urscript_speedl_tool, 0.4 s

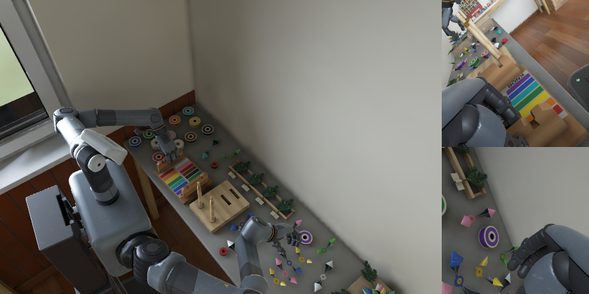R 236 1331 586, 36 87 -35, 67 2 74, 31, tips 17 23 124, 26 70 125, 6 71 125, -15 70 121. L -253 1399 1044, 1 100 -1, -62 1 79, 7, tips 17 -33 124, 24 -57 125, 6 -57 124, -13 -56 121. Camera 1479, 0 78 62, 100 1 0

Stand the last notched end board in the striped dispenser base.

speedl(in_tool([0.000, 0.000, 0.000, 0.00, 0.00, 0.00]), a=5) # right
rq_move(171) # right
set_thumb([0.000, 0.000, 0.000]) # right
set_index([0.000, 0.000, 0.000]) # right
set_middle([0.000, 0.000, 0.000]) # right
set_ring([0.000, 0.000, 0.000]) # right
speedl(in_tool([-0.001, -0.002, -0.068, 0.00, 0.00, 0.00]), a=5) # left
rq_move(221) # left
set_thumb([-0.002, 0.010, 0.001]) # left
set_index([0.000, -0.012, 0.001]) # left
set_middle([0.000, -0.014, 0.001]) # left
set_ring([0.000, -0.011, 0.000]) # left
